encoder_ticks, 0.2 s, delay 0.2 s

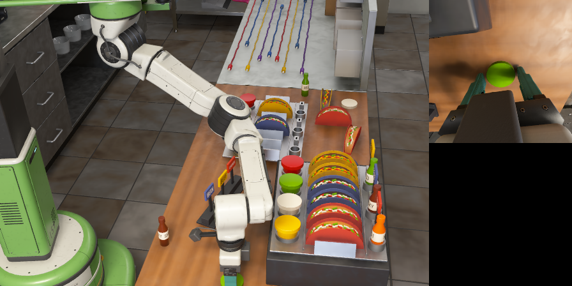R joints 25 66 84 62 -67 -84 -81, 611 -504 839, 0 0 -100, -9 -100 0, 67. Torso joints 459. Base. Camera 595 -1459 1917, -1 82 -57, 100 -2 -4
2331,2802,3008,2752,1290,1097,1121,67,459,0,0,2048

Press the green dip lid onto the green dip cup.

2333,2798,3008,2746,1294,1101,1124,53,459,0,0,2048
